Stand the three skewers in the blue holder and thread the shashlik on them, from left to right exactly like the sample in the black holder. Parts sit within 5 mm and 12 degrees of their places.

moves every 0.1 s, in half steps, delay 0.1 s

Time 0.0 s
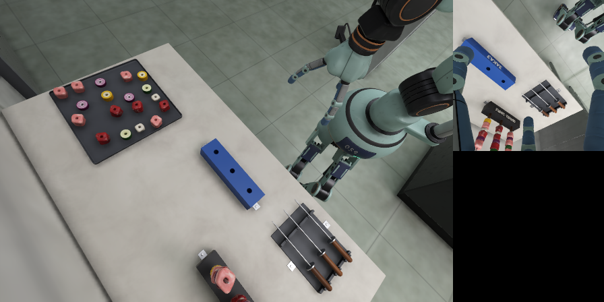C564 R578599344499600500586501449142t500418647i571541647m429541647e664519353

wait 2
B500497501
B499494501
B498491502
B498489502
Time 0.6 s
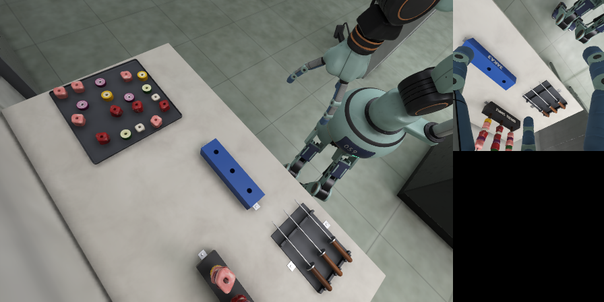C564 R577599345499600500586501449142t500418647i571541647m429541647e663519353

B498487503
B498484503
B497481504
B497479505
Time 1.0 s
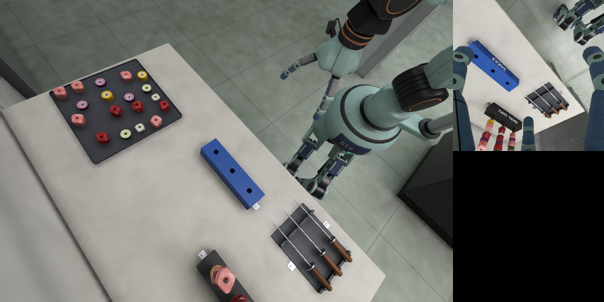C564 R572599348499600500587501450142t500418647i571541647m429541647e659519357

B497477505
B496474506
B496472506
B496470506
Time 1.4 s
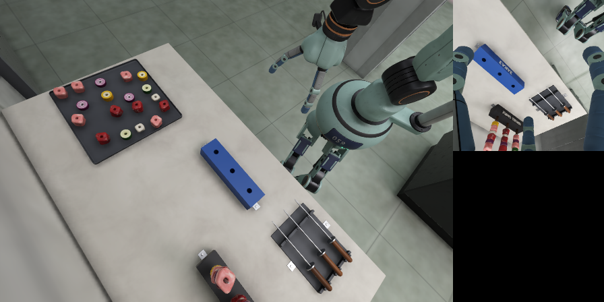C564 R564599352499600500588501452142t500418647i571541647m429541647e651519363

B495468507
B495467507
B495466507
B495464508
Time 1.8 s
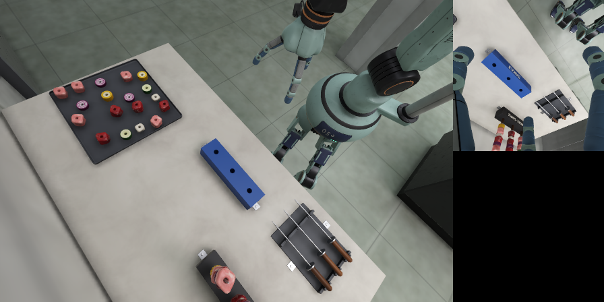C564 R553599359499600500588501453142t500418647i571541647m429541647e640519371

B494463508
B494462508
B494461509
B495460509
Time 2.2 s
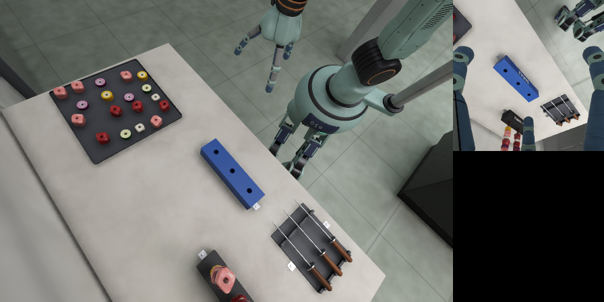C564 R541599366499600500590501456142t500418647i571541647m429541647e627519380

B494460509
B494460508
B494460508
B494460509
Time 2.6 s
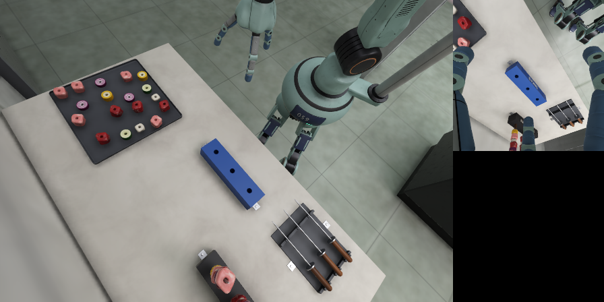C564 R527599373499600500591501458142t500418647i571541647m429541647e613519389

B494460509
B495461509
B495462508
B494462508
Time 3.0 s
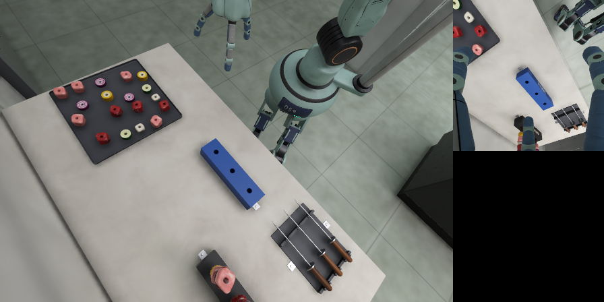C564 R513599380499600500592501460142t500418647i571541647m429541647e599519398

B494463508
B495465508
B495467507
B495468507
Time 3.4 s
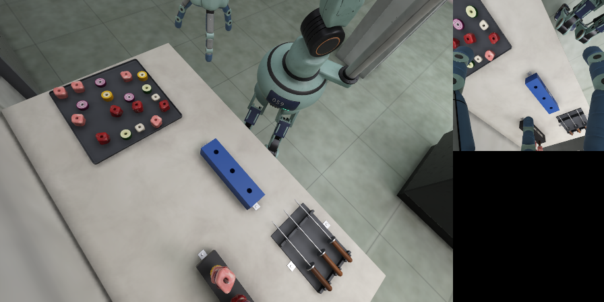C564 R500599386499600500593501463142t500418647i571541647m429541647e585519406

B496470506
B496472506
B496474506
B496475505
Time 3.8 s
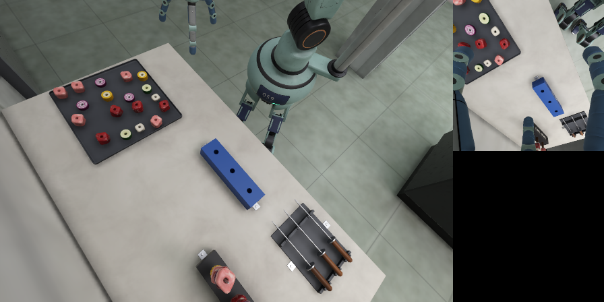C564 R489599391499600500593501464142t500418647i571541647m429541647e574519413

B497478505
B497480504
B497483504
B498485503
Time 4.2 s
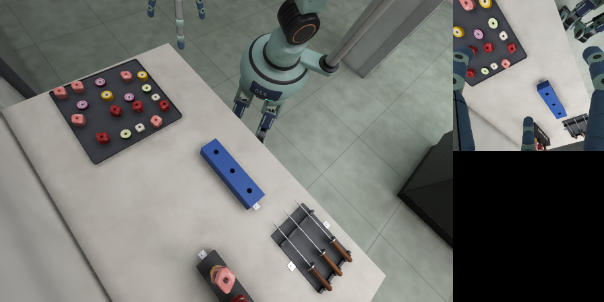C564 R481599394499600500594501466142t500418647i571541647m429541647e565519417

B499488503
B499491502
B499494501
B499496501
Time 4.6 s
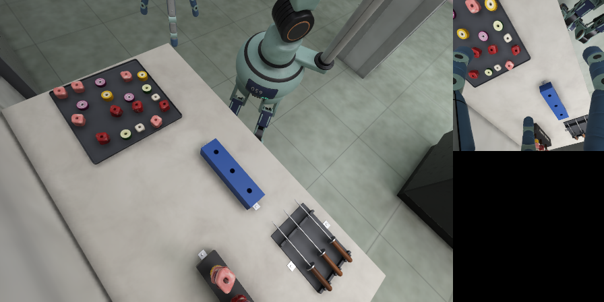C564 R477599395499600500594501466142t500418647i571541647m429541647e560519420

hold
hold
hold
hold
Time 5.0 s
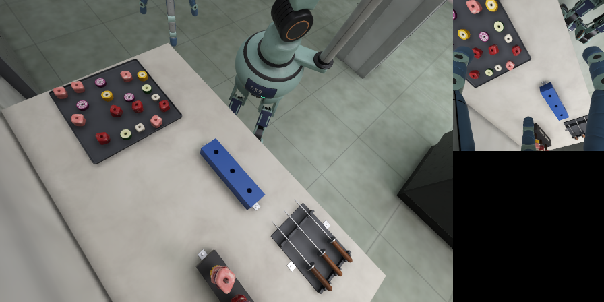C564 R477599396499600500594501467142t500418647i571541647m429541647e560519420

hold
R525504476499508496500t500502500i498499500m502499500
R552508451499514488500t500512500i490494500m510494500
R571508433500518486500i490494500m510494500
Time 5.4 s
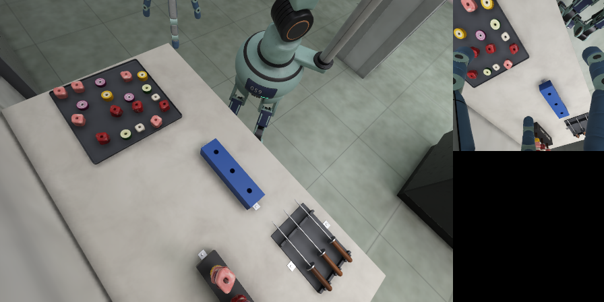C564 R481600392501600500593499463142t500420647i569540647m431540647e560519420

R580510425499522484500t500510499i491495499m509495499
R589512417497526481500t500507499i491495499m509495499
R595512412497528478500t500505500i490495500m510495500
R599514407497528478500t500505500i489494500m511494500
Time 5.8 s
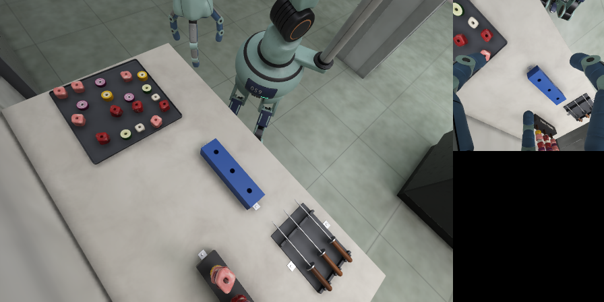C564 R499602376513599498584487448113t500434646i555532646m445532646e563519419

R600514404497528478500t500506500i489494500m511494500
R601514406497528478500t500508500i490494500m510494500
R599514407497528478500t500509500i490494500m510494500
R601514406496530476500t500509500i490494500m510494500
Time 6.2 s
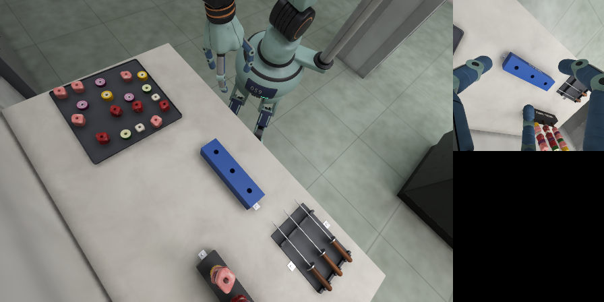C564 R521605356527596493569475432088t500442646i543525647m457525647e565519417

R600514404496530476500t500509500i490494500m510494500
R599516407496528479500t500508500i490494500m510494500
R600516404496528479500t500512500i490494500m510494500
R601514406496530476500t500512500i490494500m510494500
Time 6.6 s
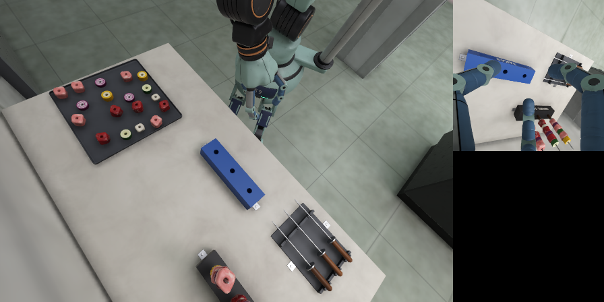C564 R543608335539591484548465420062t500453646i531518647m469518647e565520413

R598514406496530476500t500512500i491495500m509495500
R600516404496528479500t500512500i495497500m505497500
R599516407496528479500t500512500i497498500m503498500
R601514406496530479500t500501500i496498499m504498499
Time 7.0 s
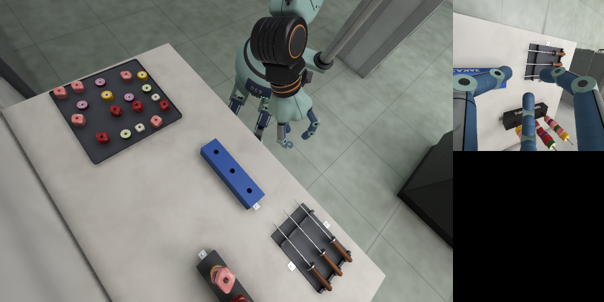C564 R565611315548583473525458413037t500470647i522513647m478513647e565523406

R598514406496530479500t500505498i490494496m510494496
R598514406497530478500t500503499i497498499m503498499
R600516404496530476500t500510498i493496497m507496497
R601516406494530477500t500502501i505503502m495503502
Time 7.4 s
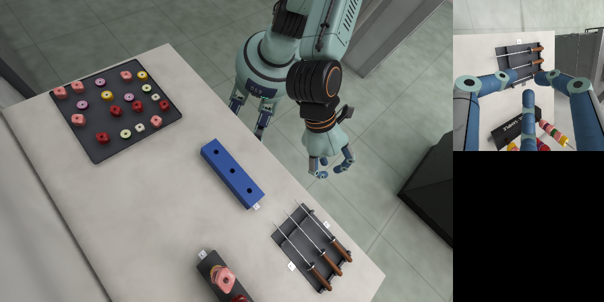C564 R587614295554575462499455411024t500475645i515509645m485509645e567526397

R601516406496530479500t500501500i499500500m501500500
R600514404496530479500t500498501i506503502m494503502
R596514407496528479500
R589514417497526481500t500499501
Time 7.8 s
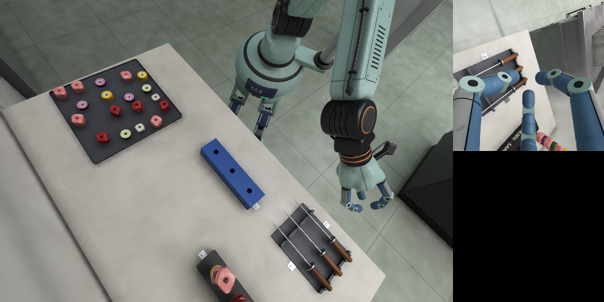C564 R609617275555566449473456415026t500477646i517510646m483510646e572533385

R575512428497522485500i502501501m498501501
R563510439497520488500
R552508448497516488500
R530504470
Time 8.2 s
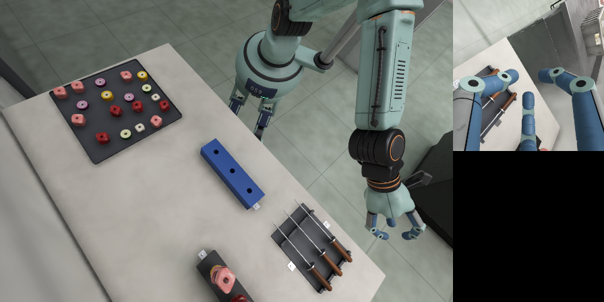C564 R625619260553559440456459420031t500477647i520511647m480511647e579541375

R509500489498504497500
R499498498
hold
hold
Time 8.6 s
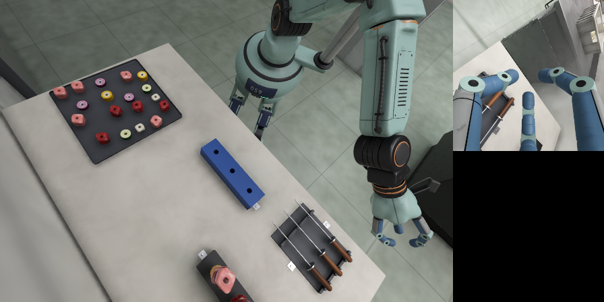C564 R628619258553557438452459422031t500477647i521512647m480512647e581543373

R500508500e500508500
R500518500e500518500
R500530500e500532500
R500538500e500540500
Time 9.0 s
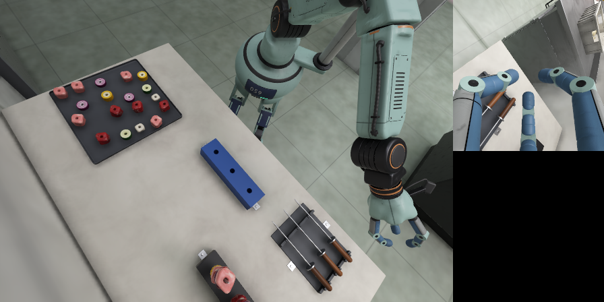C564 R628622258553557438452459422031t500477647i521512647m480512647e581545373

R500550500e499546498
R500550500e499544498
R500546500e499542498
R500540500e500540500
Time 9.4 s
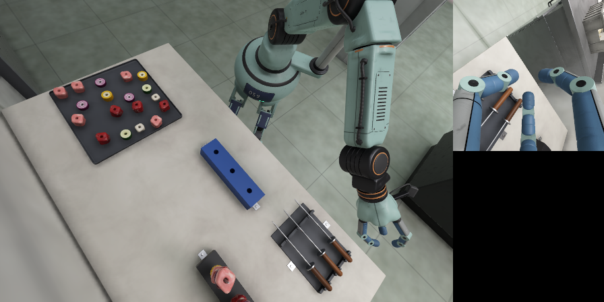C564 R628633258553557438452459422031t500477647i521512647m480512647e581554372

R500538500e499540498
R500542500e499540498
R499540498e499540498
R499540498e497540499
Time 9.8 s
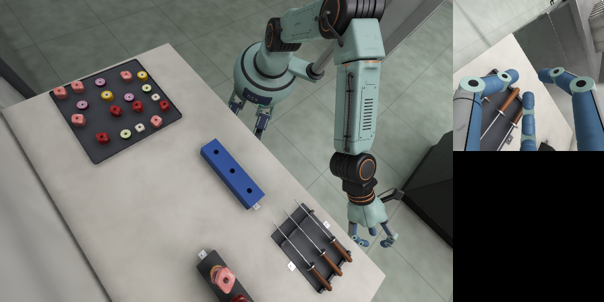C564 R628642258553557438452459422031t500477647i521512647m480512647e581563372

R500542500e497542499
R500546500e498542497
R499544498e498542497
R499540498e496540498
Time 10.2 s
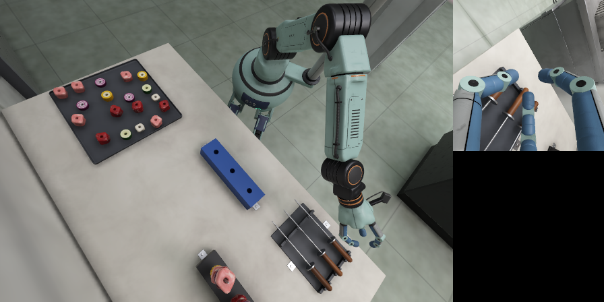C564 R628651257553557438452459422031t500477647i521512647m480512647e580572371

R500540500e496540498
R500538500e496538498
R500536500e496536501
R500532500e494534502
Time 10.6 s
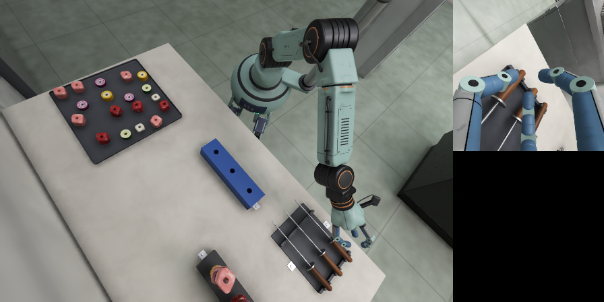C564 R628660257553557437452459422031t500477647i521512647m480512647e579580371

R501522502e495528503
Re498514504
hold
hold
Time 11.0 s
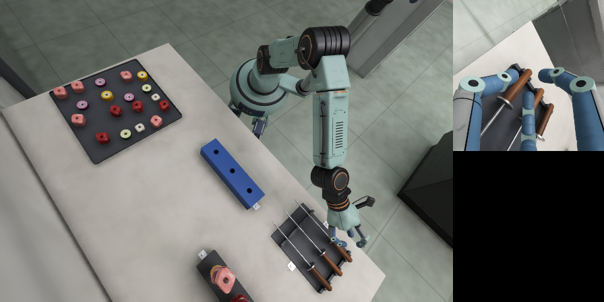C564 R628663257553557437452459422031t500477647i521512647m480512647e578586372

hold
hold
R488518489
R477536479
R478548478
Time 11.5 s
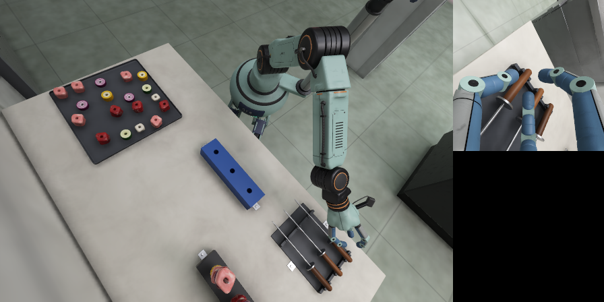C564 R627664257553557437452459422031t500477647i521512647m480512647e578587371

R488548489
R495544496
R499538498498502501500
R499522498
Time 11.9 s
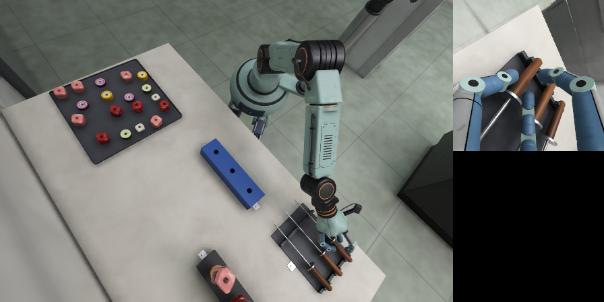C564 R624674254553557438452459422031t500477647i521512647m480511647e578592366

hold
R500502500
Rm500501500
hold
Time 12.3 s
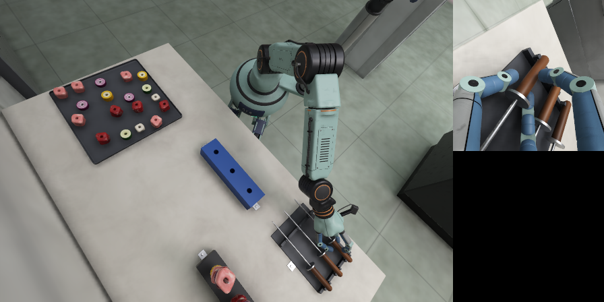C564 R624677254553557437452459423030t500477647i521512647m480511647e578593365

hold
Rt500505500i495498500m504498500
hold
Rt500505500i495497500m505498500
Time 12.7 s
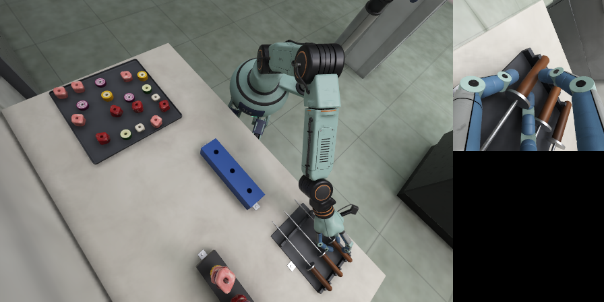C564 R624677254553557437452459423028t500478647i520511647m481511647e578593365

Rt500505500i495497500m505498500
Rt500505500i499499500m505497500
Rt500499500m504497500
Rt500503498i494496497m504497498
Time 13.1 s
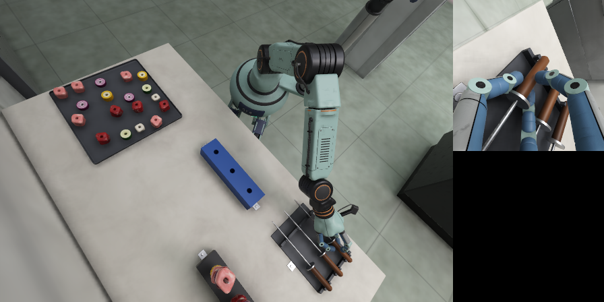C564 R624677254553557437452459423018t500484647i516510648m486509647e578593365

Rt500509495i487492493m511494493
Rt500513494i483490491m514492491
hold
Ri483489491m515492491
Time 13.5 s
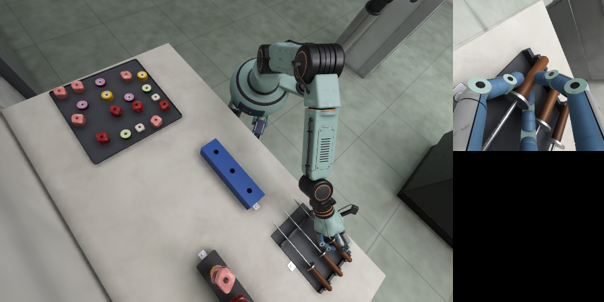C564 R624677254553557437452459423015t500485646i515509647m487507646e578593365

R498502501t500513494i482488489m517491489
Rt500514493i480487487m519490488
Rt500515493i479487487
hold
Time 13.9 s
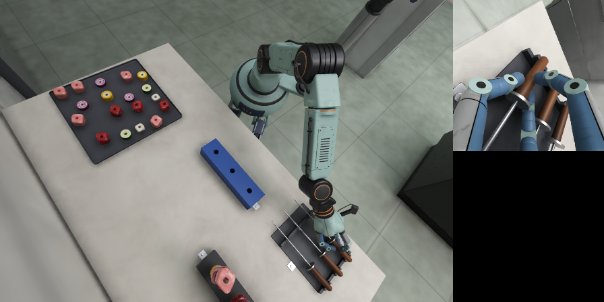C564 R624677254553557437452458423015t500485646i514509647m487507646e578593365

R500488500m520489488
R498464501
R483444511503494508500t500511494i483490489m517490489
R458432528505486518500t500509496i487493493m514491491
